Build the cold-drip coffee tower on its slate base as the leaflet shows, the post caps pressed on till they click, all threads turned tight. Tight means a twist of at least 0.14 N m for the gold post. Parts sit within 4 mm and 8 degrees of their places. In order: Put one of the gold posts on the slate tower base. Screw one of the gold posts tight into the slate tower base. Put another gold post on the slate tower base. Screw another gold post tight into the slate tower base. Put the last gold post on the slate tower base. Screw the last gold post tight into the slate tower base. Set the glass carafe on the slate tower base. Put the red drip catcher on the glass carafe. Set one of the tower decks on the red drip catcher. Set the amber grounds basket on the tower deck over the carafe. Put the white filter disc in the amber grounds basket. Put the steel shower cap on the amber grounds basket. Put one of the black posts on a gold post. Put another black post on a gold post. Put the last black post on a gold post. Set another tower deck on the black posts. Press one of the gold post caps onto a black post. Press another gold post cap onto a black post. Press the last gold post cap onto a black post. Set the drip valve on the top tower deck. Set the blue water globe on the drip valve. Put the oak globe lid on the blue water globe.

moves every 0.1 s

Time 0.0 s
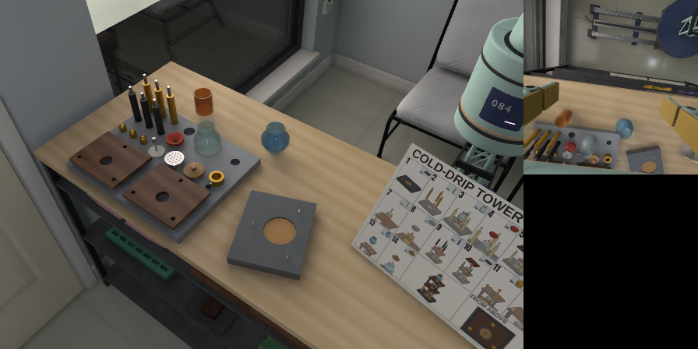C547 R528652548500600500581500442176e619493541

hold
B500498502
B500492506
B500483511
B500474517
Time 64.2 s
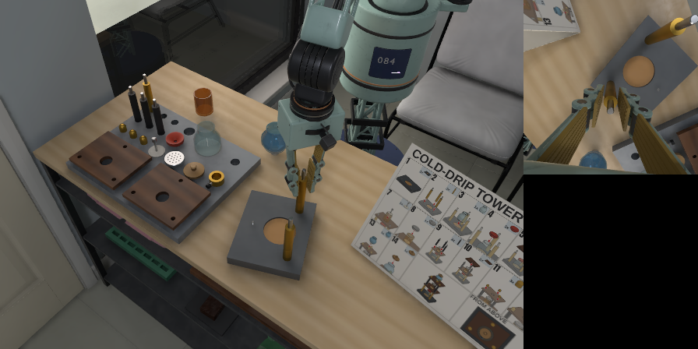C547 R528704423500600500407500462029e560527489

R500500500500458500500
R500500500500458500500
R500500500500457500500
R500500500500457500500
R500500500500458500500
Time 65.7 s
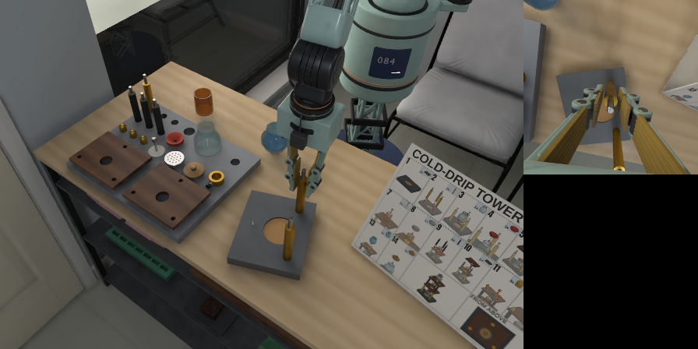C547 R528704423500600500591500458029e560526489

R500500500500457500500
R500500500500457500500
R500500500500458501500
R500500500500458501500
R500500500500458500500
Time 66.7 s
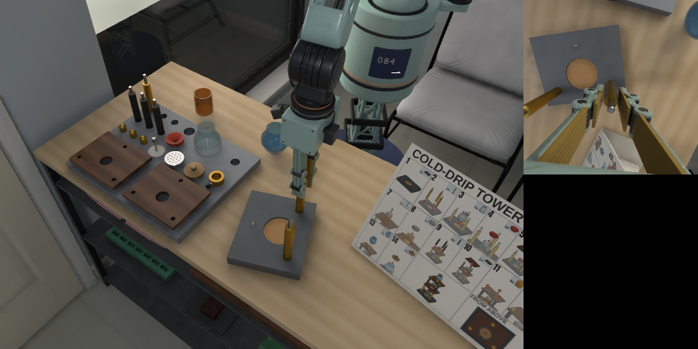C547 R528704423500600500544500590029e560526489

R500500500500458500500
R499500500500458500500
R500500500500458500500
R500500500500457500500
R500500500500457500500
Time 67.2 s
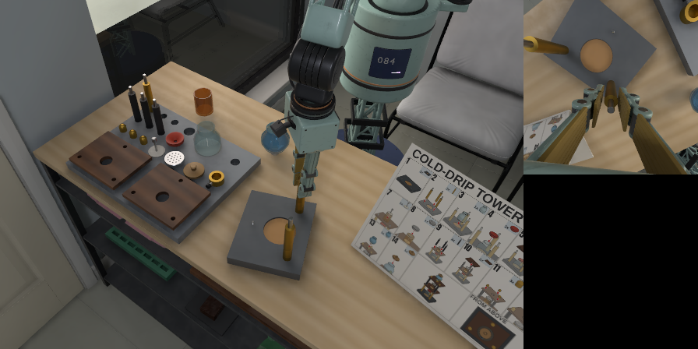C547 R528704423500600500468500595029e560526489

R500500500500463500500
R500500500500479500500
R500500500500493500500
hold
R500500500500501500471
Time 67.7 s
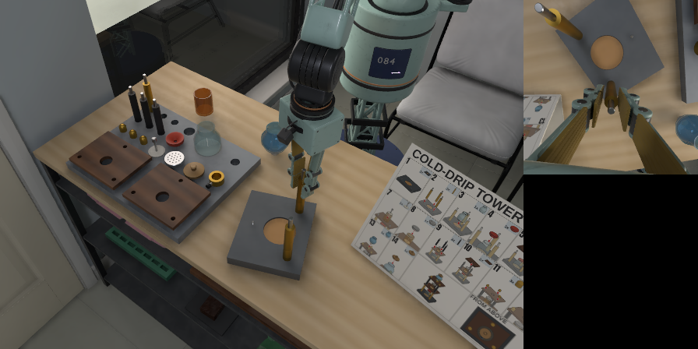C547 R528704423500600500444500583029e560526489

hold
hold
hold
hold
hold
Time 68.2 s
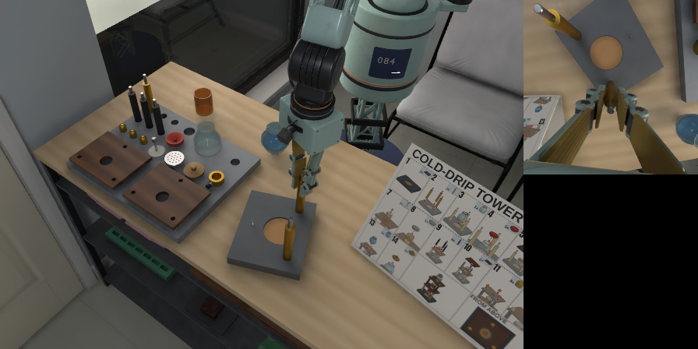C547 R528704423500600500444500583021e560526489

R500500500500505500500
R500500500500520500500
R500500500500535500500
R500500500500542500500
R500500500500542500500
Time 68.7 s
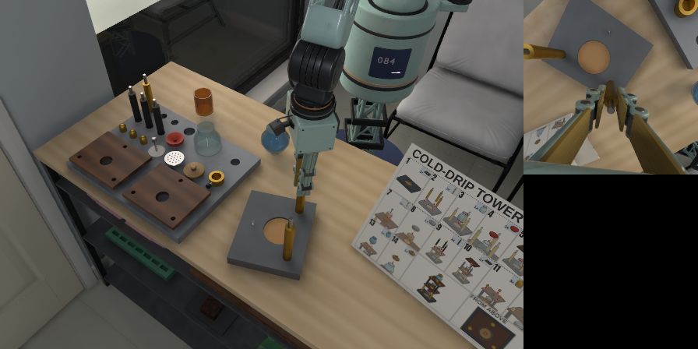C547 R527704423500600500491500600021e560526489

R500500500500542500500
R501500500500542500500
R501500500499543500500
R500500499499543500500
R500500499500542500500
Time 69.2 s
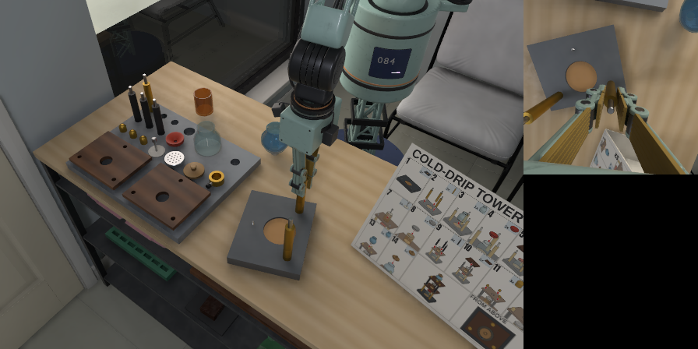C547 R528704423500600500564500577021e560526489

R500500499500542500500
R500500499499542500500
R500500499499542500500
R500500499499542500500
R500500499500543500500
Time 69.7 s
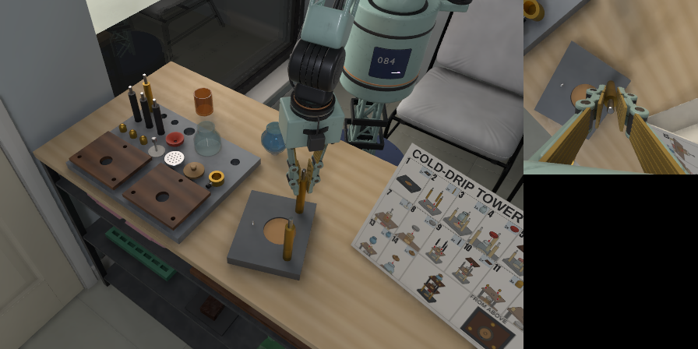C547 R528704423500600500599500511021e560526489

R500500499500543500500
R500500499499543500500
R500500499499542500500
R500500499499542500500
R500500499500542500500
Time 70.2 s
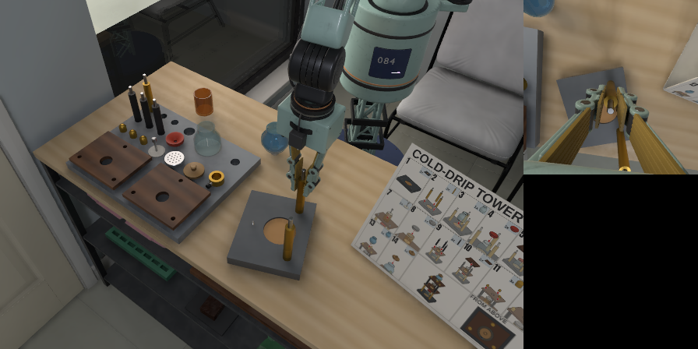C547 R528704423500600500579500439021e560526489

R500500499500542500500
R500500499500542500500
R500500499500543500500
R500500500500543500500
R500500500499542500500
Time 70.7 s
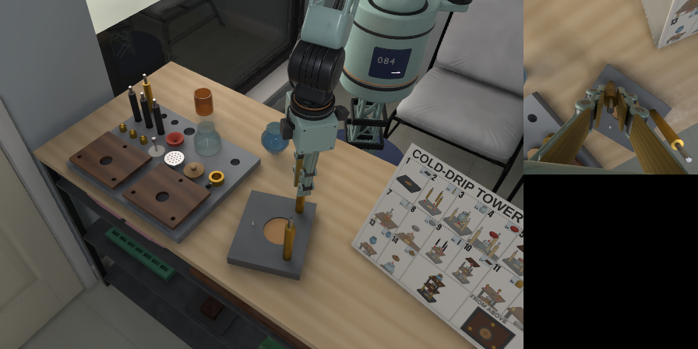C547 R528704423500600500513500401021e560527489

R500500500500542500500
R500500499500543500500
R500500500500543500500
R500500500499542500500
R500500500500542500500
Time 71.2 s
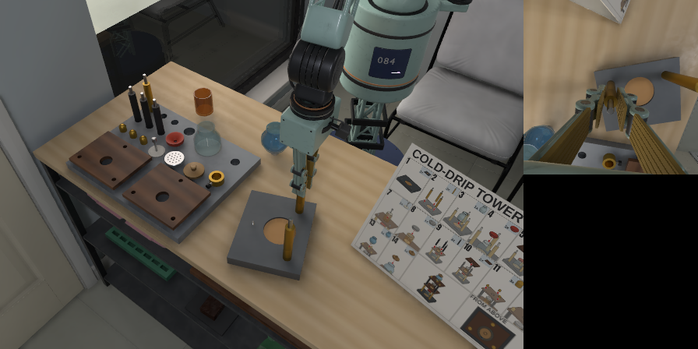C547 R528704423500600500440500420021e560526489

R500500500500542500500
R500500500500542500500
R500500500500543500500
R500500500500543500500
R500500500499534500510
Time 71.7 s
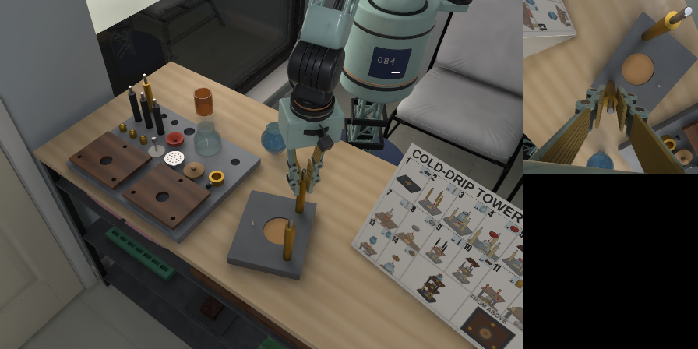C547 R528704423500600500401500484021e560527489

R500500500500518500508
hold
hold
hold
hold
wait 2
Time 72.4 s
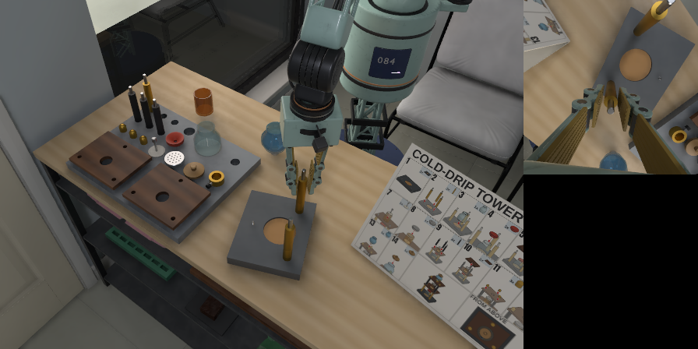C547 R528704423500600500400500493029e560527489

R500500500500483500500
R500500500500466500500
R500500500500458500500
R500500500500457500500
R500500500500457500500
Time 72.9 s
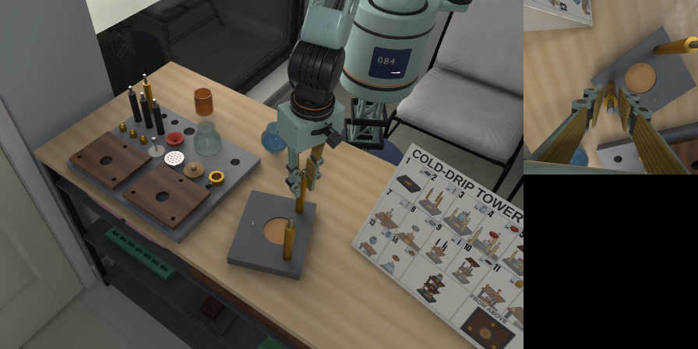C547 R528704423500600500418500442029e560527489

R500500500500458500500
R500500500500458500500
R500500500500457500500
R500500500500457500500
R500500500500458500500
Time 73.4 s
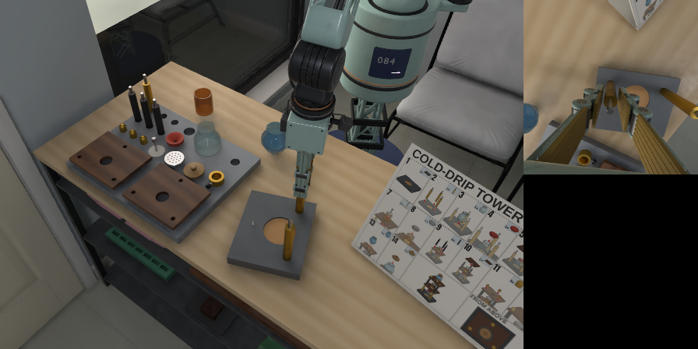C547 R528704423500600500483500402029e560526489

R500500500500458500500
R500500500500458500500
R500500500500458500500
R500500500500458500500
R500500500500458500500
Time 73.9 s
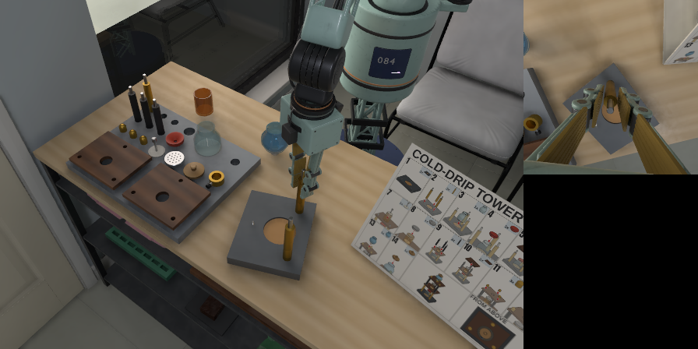C547 R528704423500600500556500417029e560526489

R500500500500457500500
R500500500500457500500
R500500500501458500500
R500500500501458500500
R500500500500458500500
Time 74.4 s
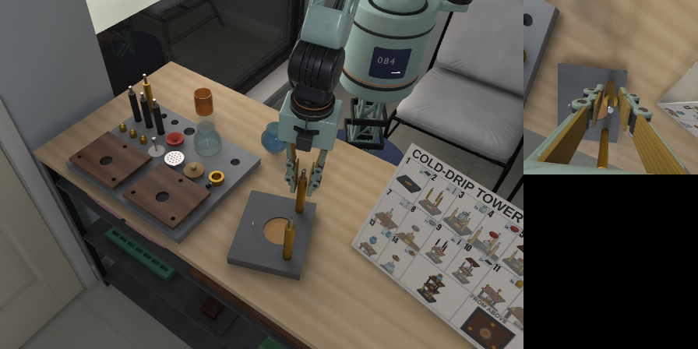C547 R528704423500600500598500480029e560527489

R500500500500457500500
R500500500500457500500
R500500500500458500500
R500500501500458500500
R500500500500458500500
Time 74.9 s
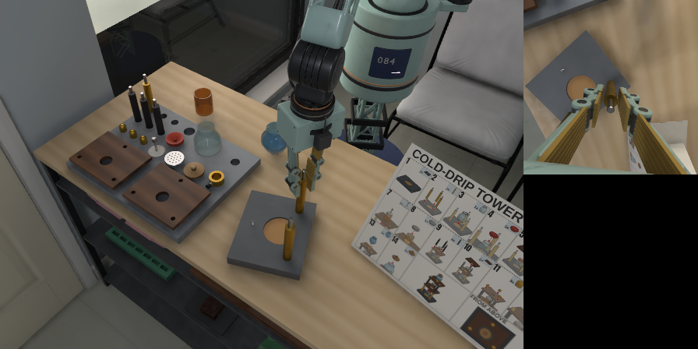C547 R528704423500600500584500554029e560526489

R500501499500458500500
R500500500500457500500
R500499500500457500500
R500500500500458500500
R500500500500458500500
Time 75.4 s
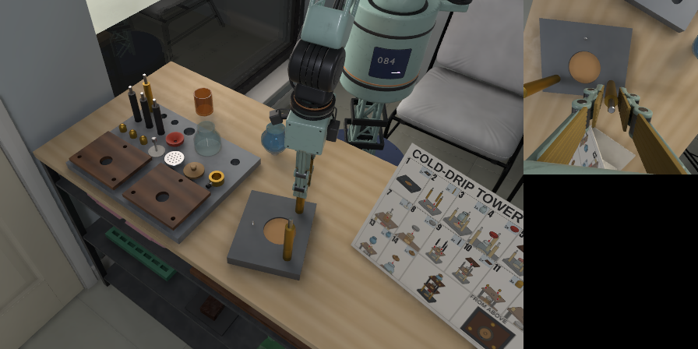C547 R528704423500600500522500598029e560527489

R500500500500458500500
R500500500500458500500
R500500500500458500500
R500500500500463500500
R500500500500478500500
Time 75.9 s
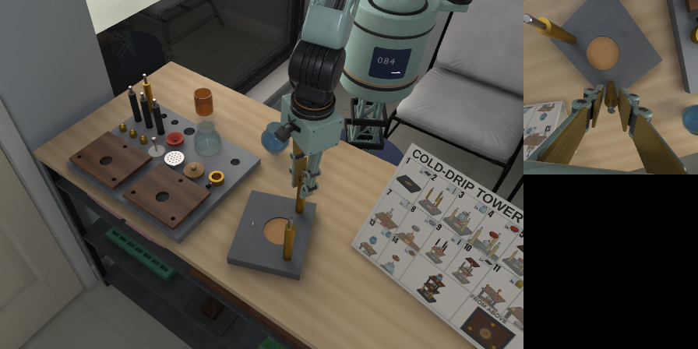C547 R528704423500600500450500586029e560526489

hold
hold
R500500500500501500471
hold
R500500500500500500500
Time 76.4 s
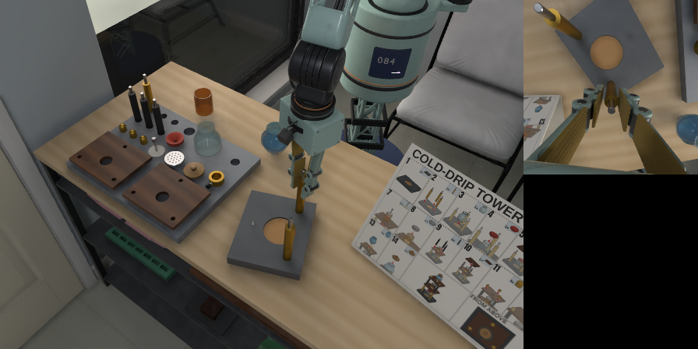C547 R528704423500600500444500583028e560527489

hold
hold
hold
R500499500500505500500
R500499500500520500500
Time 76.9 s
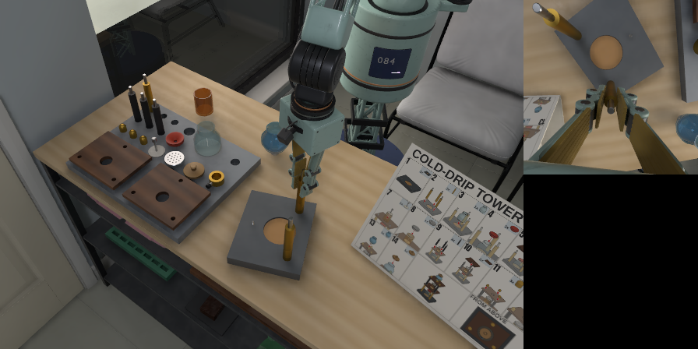C547 R528704423500600500446499584021e560527489

R500499500500535500500
R500499500500542500500
R500499500499543500500
R500499500499542500500
R500499499500542500500
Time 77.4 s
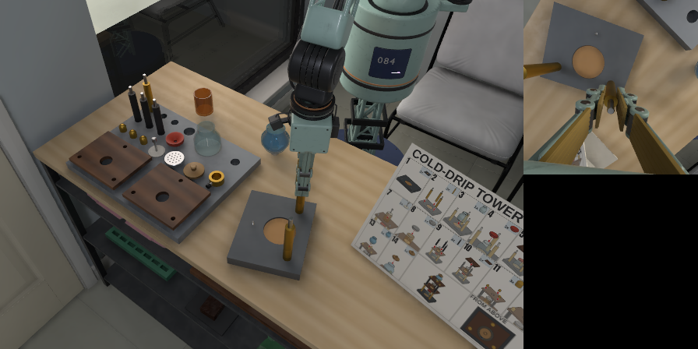C547 R528704423500600500514500599021e560527489

R500499499500542500500
R500499500499543500500
R500499500499543500500
R500499500500542500500
R500499499500542500500
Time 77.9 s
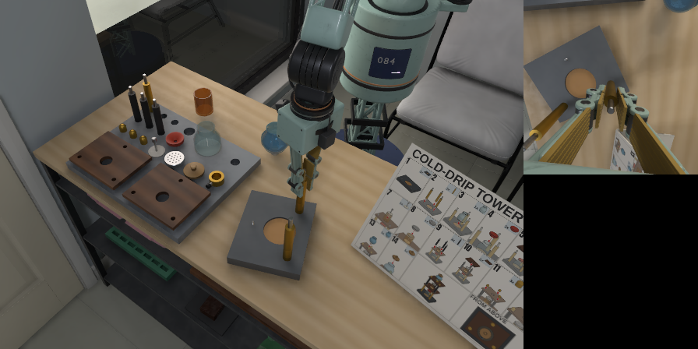C547 R528704423500600500579500561021e560527489

R500499499500542500500
R500499500499543500500
R500499500499543500500
R500499500499542500500
R500499499500542500500
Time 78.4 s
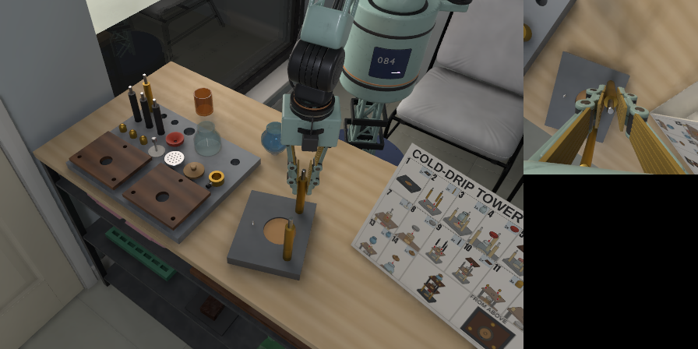C547 R528704423500600500599500488021e560526489

R500499499500542500500
R500499499500543500500
R500499500500543500500
R500499500500542500500
R500499500500542500500
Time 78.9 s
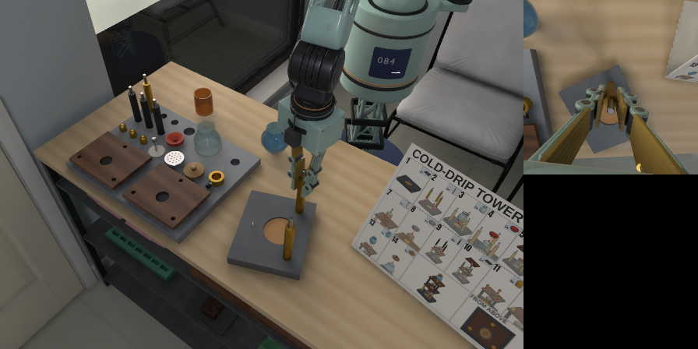C547 R528704423500600500562500422021e560527489

R500499500500542500500
R500499500500542500500
R500499500500543500500
R500499500500543500500
R500499500500542500500
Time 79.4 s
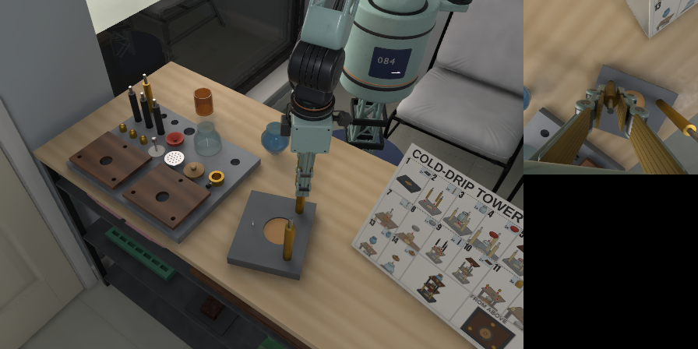C547 R528704423500600500490500401021e560527489

R500499500500542500500
R500499500500542500500
R500499500500542500500
R500499500500542500500
R500499500500543500500
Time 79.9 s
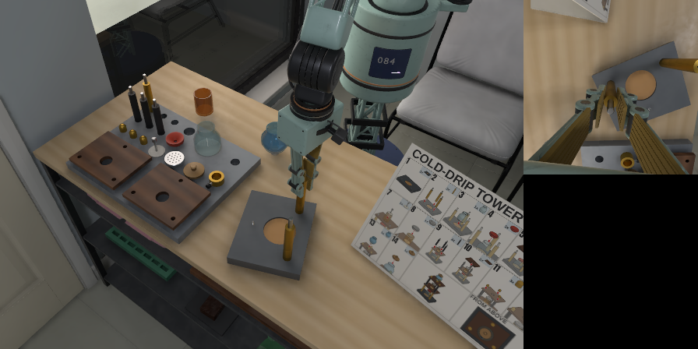C547 R528704423500600500424500436021e560527489

R500499500500543500500
R500499500500542500500
R500499500500534500510
R500499500500518500508
hold
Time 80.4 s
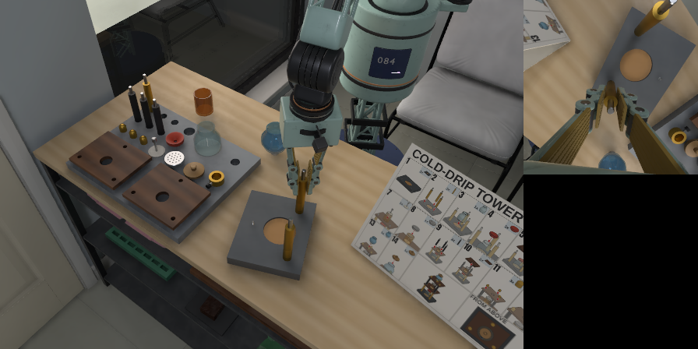C547 R528704423500600500400500493022e560527489

R500499500500500501500
hold
R500501500500500500500
hold
hold
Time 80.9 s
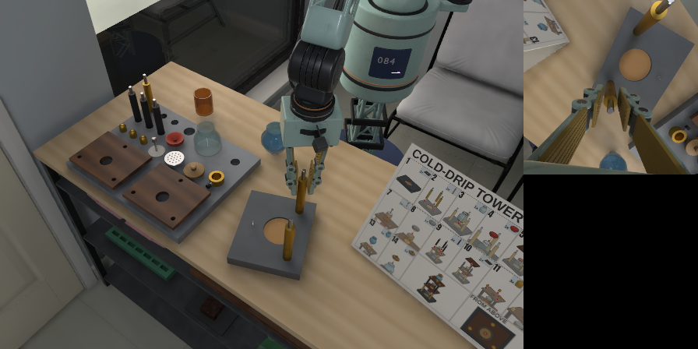C547 R527704423500600500400500493029e560527489

hold
R501500500500483500500
R501500500500465500500
R500500500500457500500
R499500500500457500500
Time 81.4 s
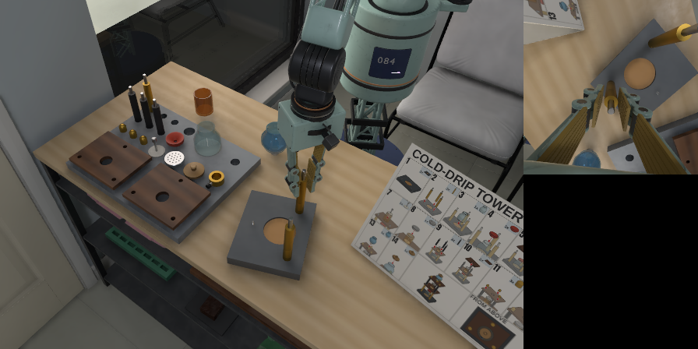C547 R528704423500600500411500455029e560527489

R500500500500458500500
R500500500500458500500
R500500500500458500500
R500500500500458500500
R500500500500458500500
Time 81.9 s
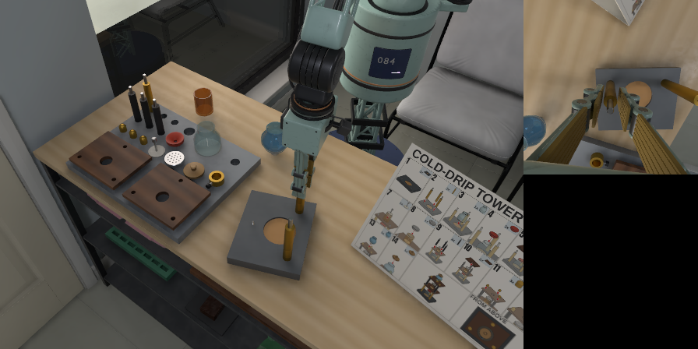C547 R528704423500600500467500406029e560527489

R500500500500457500500
R500500500500457500500
R500500500500458500500
R500500500500458500500
R500500500501458500500
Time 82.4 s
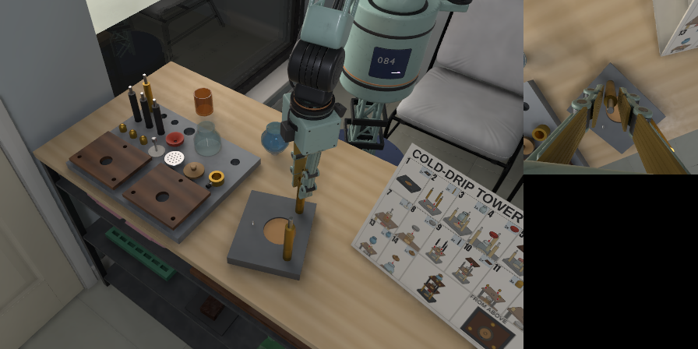C547 R528704423500600500543500410029e560527489

R500500500501458500500
R500500500500458500500
R500500500500457500500
R500500500500457500500
R500500500500458500500
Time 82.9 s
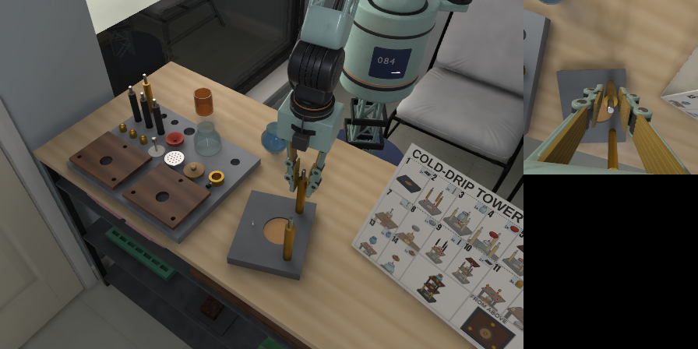C547 R528704423500600500594500466029e560527489

R500500500500458500500
R500500500500458500500
R500500500500458500500
R500500500500458500500
R500500500500457500500
